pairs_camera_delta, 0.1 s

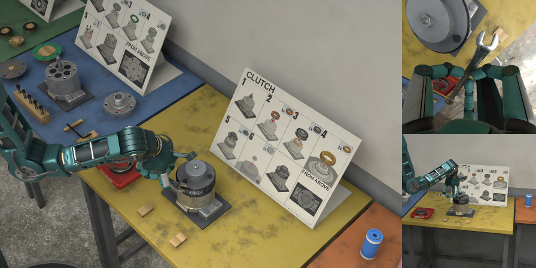R -109 126 1553, 4 65 76, -63 61 -48, 14, tips 0 -19 136, 12 7 133, -12 7 133. Camera 2177, 0 -69 -72

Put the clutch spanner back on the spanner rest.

position x=-6 y=+23 z=-25 rotation rx=+0.0 ry=+2.9 rz=+3.0 grip=-14 thumb thumb_x=+0 thumb_y=+4 thumb_z=-3 index index_x=-2 index_y=-1 index_z=-1 middle middle_x=+3 middle_y=-1 middle_z=-1
